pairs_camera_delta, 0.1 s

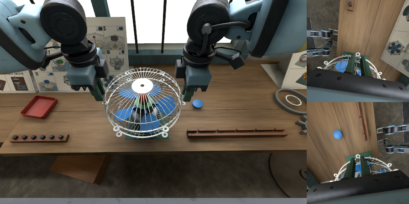R 100 -22 416, 0 62 79, -1 79 -62, 17. L -161 -23 419, 0 62 78, 1 -78 62, 17. Base. Head 0 52. Camera 1261, 0 -62 -79

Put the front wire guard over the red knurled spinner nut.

R: position x=+0 y=+3 z=+3 grip=-17 | L: position x=+0 y=+2 z=+3 rotation rx=+0.0 ry=+0.0 rz=-0.1 grip=-16 | base forward=+0 left=+0 turn_left=+0.0
